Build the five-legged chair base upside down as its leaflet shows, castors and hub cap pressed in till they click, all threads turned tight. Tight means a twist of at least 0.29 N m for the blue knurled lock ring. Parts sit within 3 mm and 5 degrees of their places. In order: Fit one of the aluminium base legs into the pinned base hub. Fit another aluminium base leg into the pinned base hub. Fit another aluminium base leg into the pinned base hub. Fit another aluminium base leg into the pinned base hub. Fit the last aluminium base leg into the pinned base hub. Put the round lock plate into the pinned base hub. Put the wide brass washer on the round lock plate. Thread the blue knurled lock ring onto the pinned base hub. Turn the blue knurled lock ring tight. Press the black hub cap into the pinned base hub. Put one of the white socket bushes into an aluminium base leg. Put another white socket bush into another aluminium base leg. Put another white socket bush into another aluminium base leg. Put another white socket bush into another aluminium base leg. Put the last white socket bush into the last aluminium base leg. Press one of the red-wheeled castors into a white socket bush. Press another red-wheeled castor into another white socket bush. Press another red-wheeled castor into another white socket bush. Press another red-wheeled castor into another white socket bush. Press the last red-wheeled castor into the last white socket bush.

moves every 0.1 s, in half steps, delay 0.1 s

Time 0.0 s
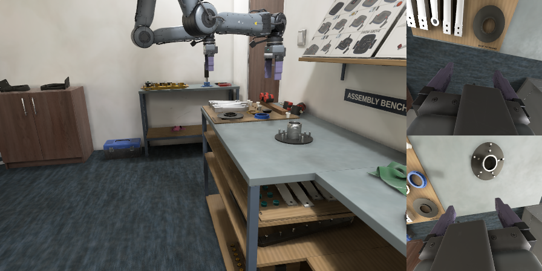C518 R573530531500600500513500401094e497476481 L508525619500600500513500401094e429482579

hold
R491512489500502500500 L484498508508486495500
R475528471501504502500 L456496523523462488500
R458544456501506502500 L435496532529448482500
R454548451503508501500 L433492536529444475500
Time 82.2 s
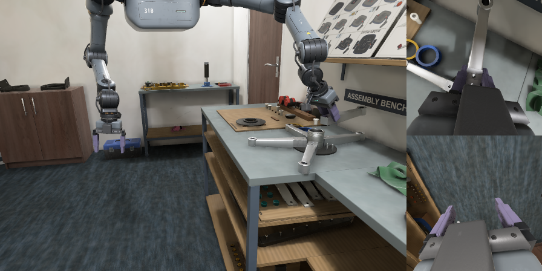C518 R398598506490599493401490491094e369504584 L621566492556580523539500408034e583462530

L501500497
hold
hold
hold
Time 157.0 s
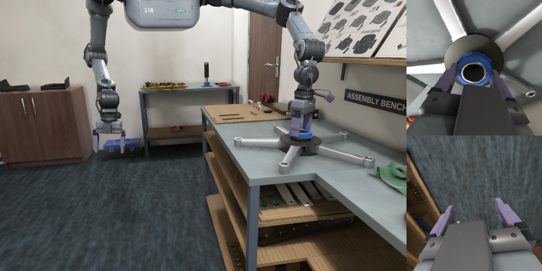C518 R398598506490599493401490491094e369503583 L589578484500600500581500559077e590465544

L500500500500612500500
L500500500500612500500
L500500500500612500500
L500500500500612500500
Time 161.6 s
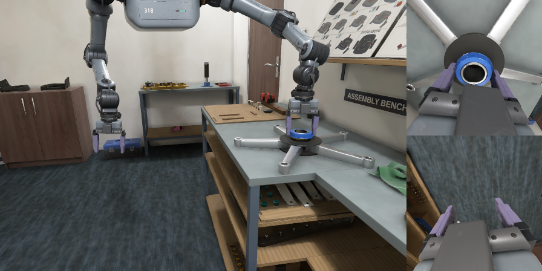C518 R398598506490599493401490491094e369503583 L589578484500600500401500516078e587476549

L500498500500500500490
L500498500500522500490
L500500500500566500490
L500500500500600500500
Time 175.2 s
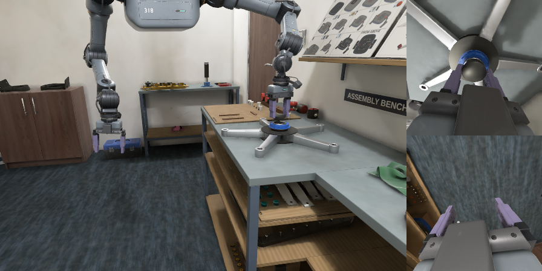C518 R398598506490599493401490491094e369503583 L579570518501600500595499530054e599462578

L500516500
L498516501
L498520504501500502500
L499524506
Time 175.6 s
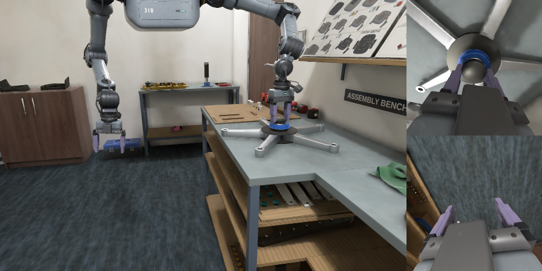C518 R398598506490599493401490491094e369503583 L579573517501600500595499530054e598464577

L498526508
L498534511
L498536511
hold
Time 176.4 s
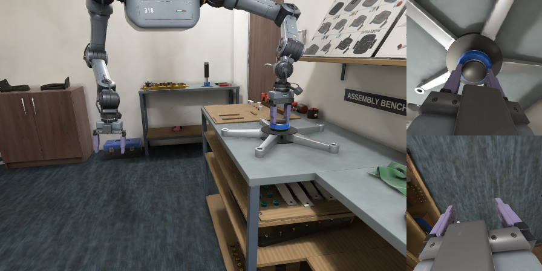C518 R398598506490599493401490491094e369504583 L579575517500600500595500530054e598465576

L503498501
L503496501
hold
hold
L503496501500500500516
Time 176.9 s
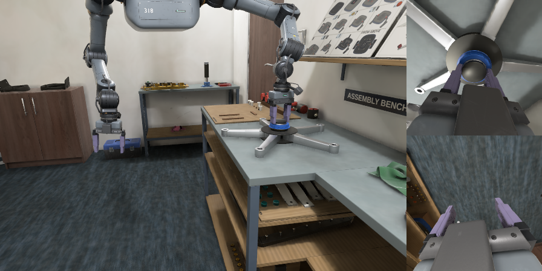C518 R398598506490599493401490491094e369504583 L579575517500600500595500530054e598465576

hold
hold
hold
hold
hold
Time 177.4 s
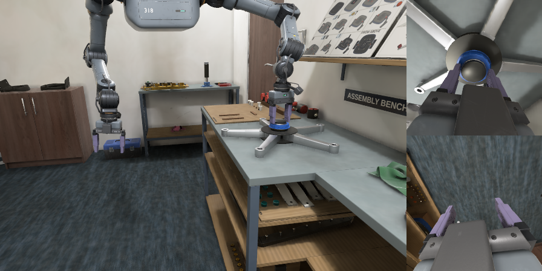C518 R398598506490599493401490491094e369503583 L579574517500600500595500530069e598464576

L497496499
L497472502
L501448513
L504456559
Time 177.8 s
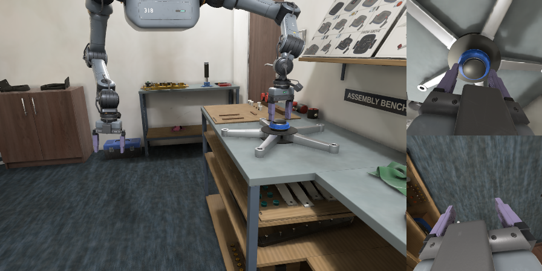C518 R398598506490599493401490491094e369503583 L579570518500600500595500530070e598463577

L503478605
L501496632
L502502634500500500496
L504504633
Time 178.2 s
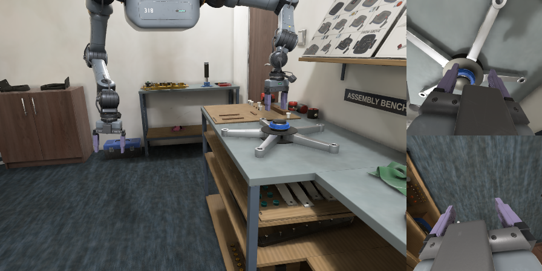C518 R398598506490599493401490491094e369503583 L579565541500600500595500530070e600450592

L504506633500500500492
L503506635
L502506634500500500495
L504506633e487450527
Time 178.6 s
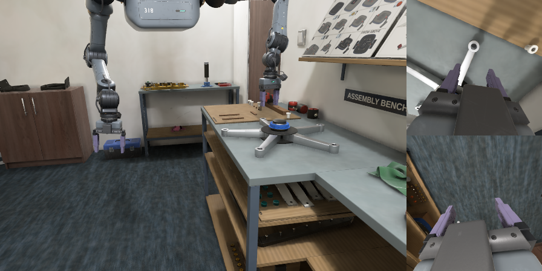C518 R398598506490599493401490491094e369503583 L580567571501600500595499530058e598433604

L504506633498500501495
L504506633
L503506635500500500496
L504506633
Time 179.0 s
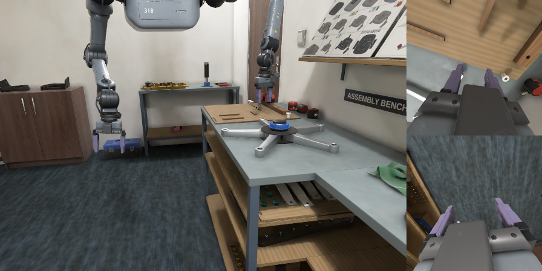C518 R398598506490599493401490491094e369504583 L580568602500600500595500530049e596424608

L503506631500500500496
L504506633
L504506633500500500497
L504506633
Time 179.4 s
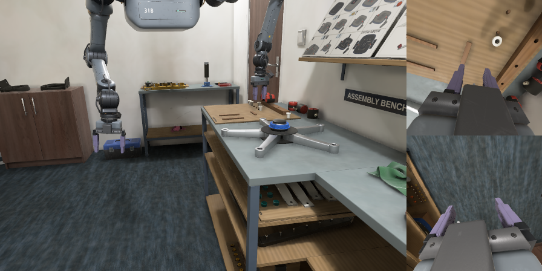C518 R398598506490599493401490491094e369504583 L581569632500600500595500530042e597428608

L502508634
L502508634
L504506633e475602528
L504506630
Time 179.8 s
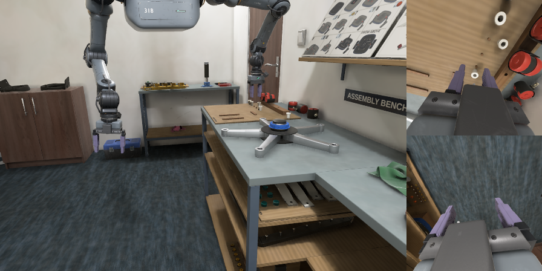C518 R398598506490599493401490491094e369504583 L581571662499600500595500530042e596446609

L502506622501500497497
L500506590
L502504563e462522548
L505502530e481500529
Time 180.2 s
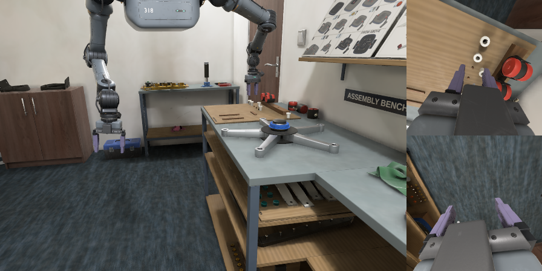C518 R398598506490599493401490491094e369503583 L581572685500600500595500530042e586465620

hold
L502502499
hold
hold
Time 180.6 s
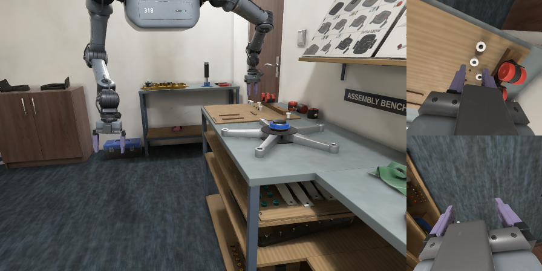C518 R398598506490599493401490491094e369503583 L582572688501600500595499530039e583465624

hold
hold
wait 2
L502522499
L502542499
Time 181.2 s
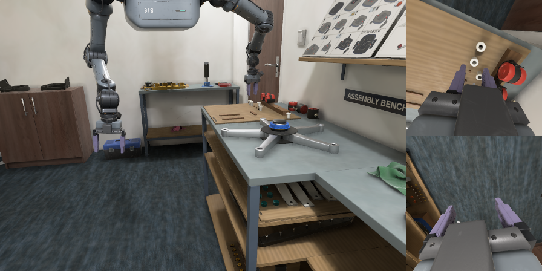C518 R398598506490599493401490491094e369503583 L582572688501600500595499530039e583465624

L500548500498500501500
L499542503
L501532502
L500524500
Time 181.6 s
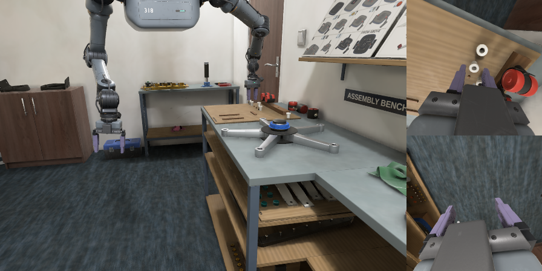C518 R398598506490599493401490491094e369503583 L582581688500600499595500530039e578471627

hold
L500504500
L503500501500500500461
L500500500
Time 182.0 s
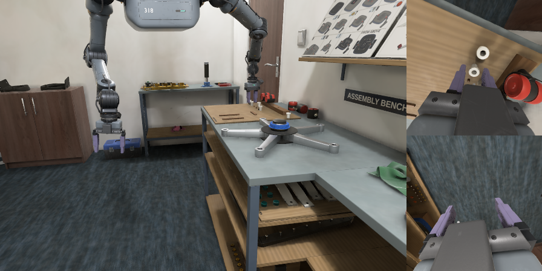C518 R398598506490599493401490491094e369503583 L582584688500600500595500530039e576473628

hold
hold
hold
hold
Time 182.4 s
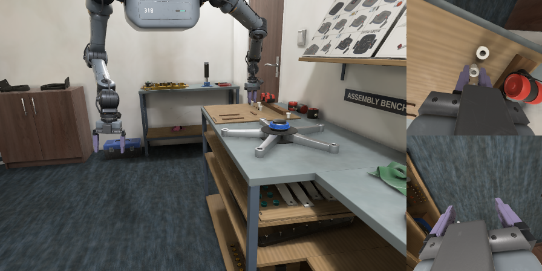C518 R398598506490599493401490491094e369503583 L582584688500600500595500530024e576473628

hold
hold
L500486500
L500474496
L498472471
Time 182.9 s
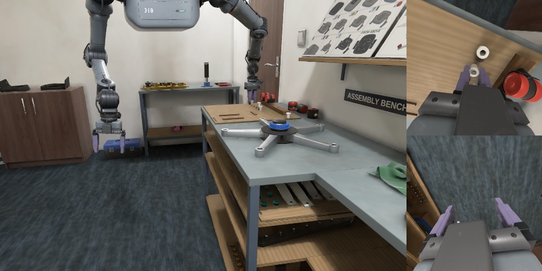C518 R398598506490599493401490491094e369503583 L582582688500600500595500530023e577472628

L492476439498502501500
L484472408497506502500
L480468387496506500500
L478468376496506500500
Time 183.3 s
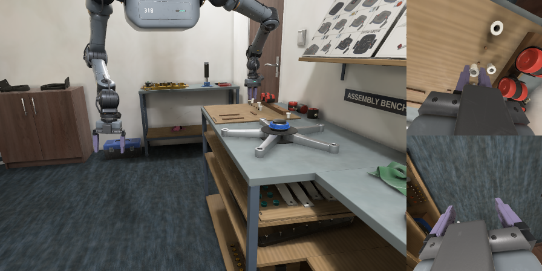C518 R398598506490599493401490491094e369503583 L579576672500600498596500527023e588463618

L478470372494506502500
L478474369494506502500
L478478372496506500500
L477480370496506500500
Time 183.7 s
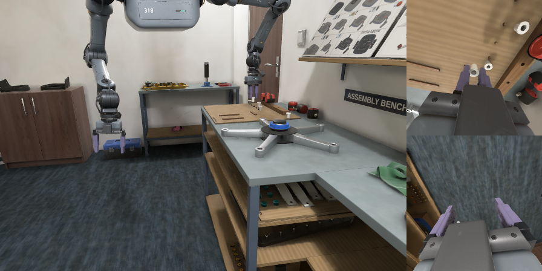C518 R398598506490599493401490491094e369503583 L575570644501600495597501523023e597443609

L478484369494506502500
L477488367494506502500
L477492367496506500500
L478494369496506500500e497474502
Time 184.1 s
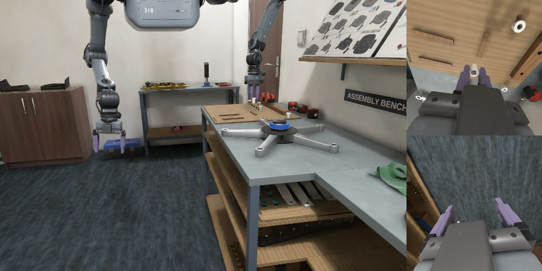C518 R398598506490599493401490491094e369503583 L570566614500600491598502518023e598430605

L480498371496506500500
L478500369496506500500
L477500370496506500500
L478500369496506500500
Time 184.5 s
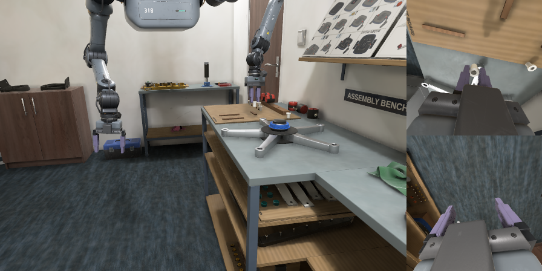C518 R398598506490599493401490491094e369503583 L565566585500599488599502513023e598427605

L478500369497506499500
L477500367497506499500
L477500370496506500500
L478502372496506500500
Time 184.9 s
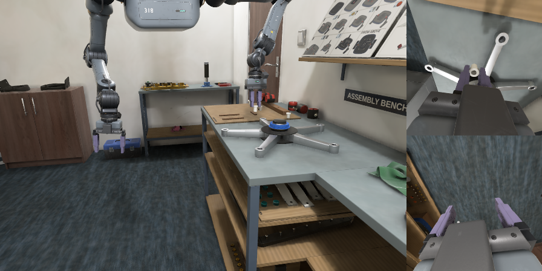C518 R398598506490599493401490491094e369503583 L560566555499599484600502509023e599437602

L478504369496506498500
L478506369496506498500
L477508370497506499500
L480512371496506498500e481582415
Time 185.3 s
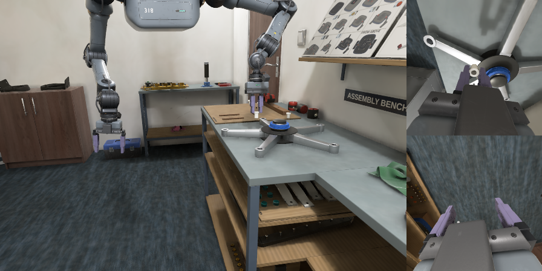C518 R398598506490599493401490491094e369503583 L556567526499598481600502504023e599457592

L478514369496506498500
L477516370494506499500
L478518372
L479520378496504498500
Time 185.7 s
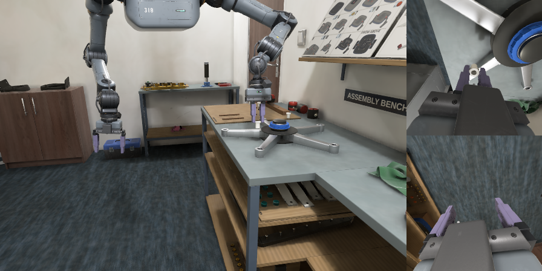C518 R398598506490599493401490491094e369503583 L551570497499598478600501499023e594474572

L480518387496506498500
L485516413497504499500
L490512440497502499500
L495506470497502499500
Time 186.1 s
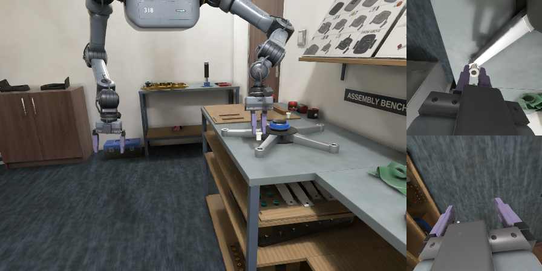C518 R398598506490599493401490491094e369503583 L547574474499597476600500496023e584483554

hold
hold
hold
L502508489
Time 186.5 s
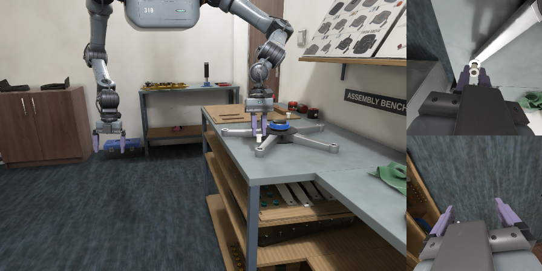C518 R398598506490599493401490491094e369503583 L547574472499597476600500496023e583484551

L506516480
L505516485
L500514496
L498514501
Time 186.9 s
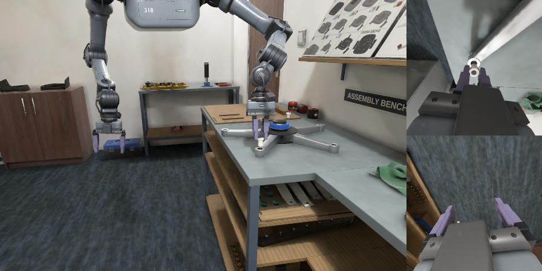C518 R398598506490599493401490491094e369503583 L548577469499597476600500496023e581485549

L501512502
L502506499
L500502500
L502502503
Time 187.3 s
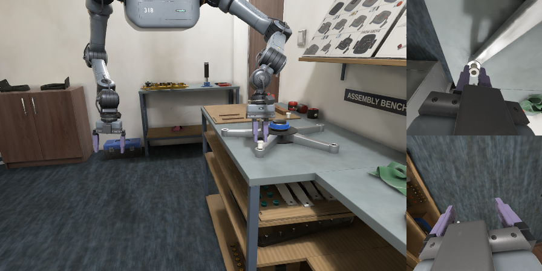C518 R398598506490599493401490491094e369503583 L548579469499597476600500496023e581486549

L502502506
L500504504504500500500
L501506502511500498500
L501506497519500497500
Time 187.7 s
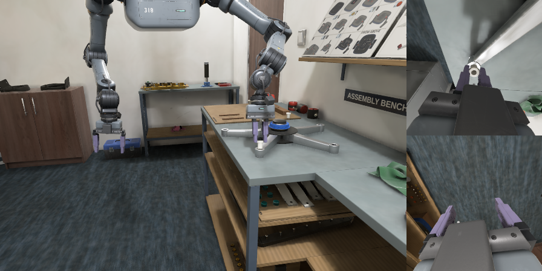C518 R398598506490599493401490491094e369503583 L548580470499597477600500495023e580486549

L500504493527500497500
L501504490528500499500
L499506491521504499500
L500510496511524498500
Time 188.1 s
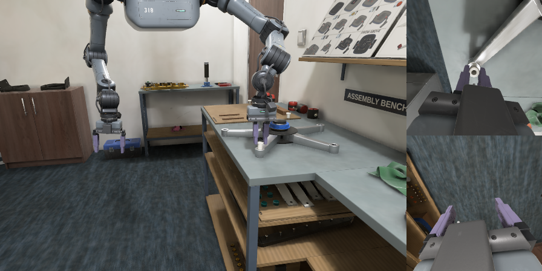C518 R398598506490599493401490491094e369503583 L548580469499600497600501495023e573485537

L500516500503546498500
L499518503500554500500
L499518503500556500500
L499512503500558500500
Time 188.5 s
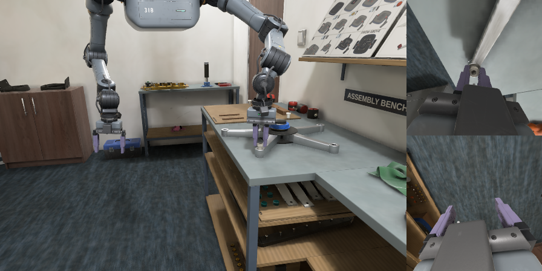C518 R398598506490599493401490491094e369503583 L548582468500600500593501463022e571484532

L499514503500558500500
L498518504500558500500
L498522504498558501500
L499526506498558501500
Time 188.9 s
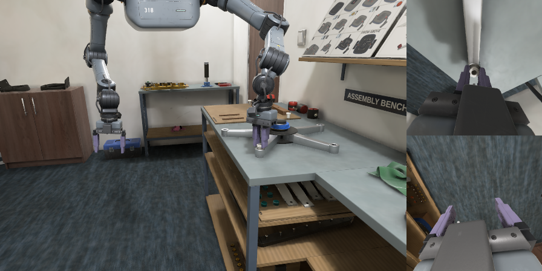C518 R398598506490599493401490491094e369503583 L548583468500600501569501427022e571481530

L499528506500554500500
L499520506502534499500
hold
hold
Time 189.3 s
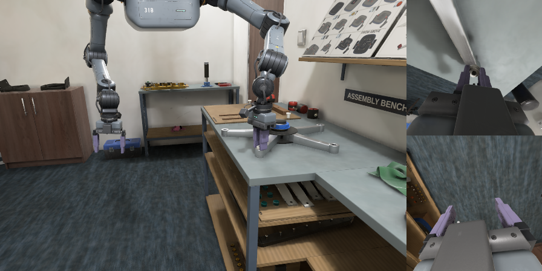C518 R398598506490599493401490491094e369503583 L548585468500600500544500410022e571480528

L499508503500502500500
L501500502500502500511
hold
hold
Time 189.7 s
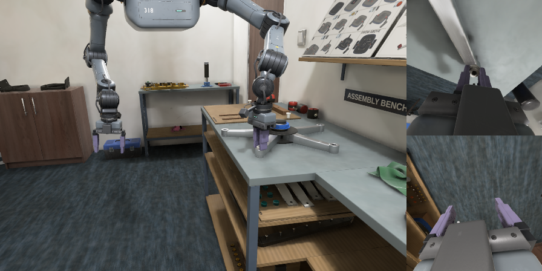C518 R398598506490599493401490491094e369503583 L548585468500600500543501410022e571480528

L500500500
hold
hold
L500494500
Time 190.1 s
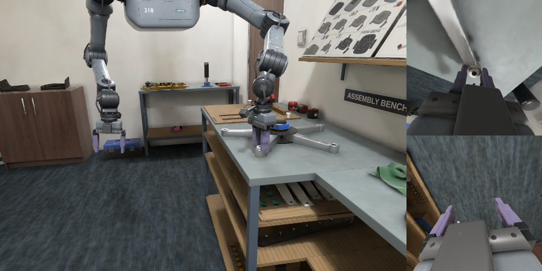C518 R398598506490599493401490491094e369503583 L548585468500600500543501410033e571480528

L502470503498498501500
L504450514498496501500
L509454556500486500500
L514470600502476499500
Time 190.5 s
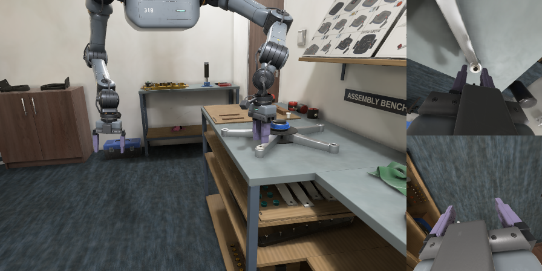C518 R398598506490599493401490491094e369503583 L548577470499600499546500411033e575477530

L518484626502472499500
L518490629500470500500
L518492626501470502500
L518494626501470502500
